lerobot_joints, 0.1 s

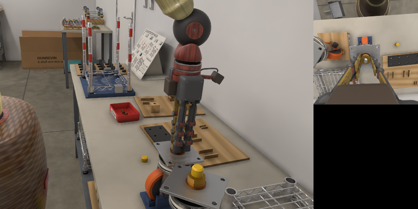R joints 9 10 34 98 0 38 165, 539 -75 191, -1 0 -100, -12 99 0, 32. Torso joints 248. Base. Camera 337 -684 542, 20 90 -38, 98 -19 7
{"j1.pos": 8.5, "j2.pos": 10.0, "j3.pos": 34.2, "j4.pos": 97.9, "j5.pos": 0.3, "j6.pos": 38.1, "j7.pos": 164.5, "grip.pos": 24, "t1.pos": 247.6, "forward.pos": 0.0, "left.pos": 0.0, "turn_left.pos": 0.0}

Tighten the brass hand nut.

{"j1.pos": 8.5, "j2.pos": 9.9, "j3.pos": 34.2, "j4.pos": 97.9, "j5.pos": 0.4, "j6.pos": 37.8, "j7.pos": 164.1, "grip.pos": 32, "t1.pos": 247.6, "forward.pos": 0.1, "left.pos": 0.0, "turn_left.pos": 0.0}
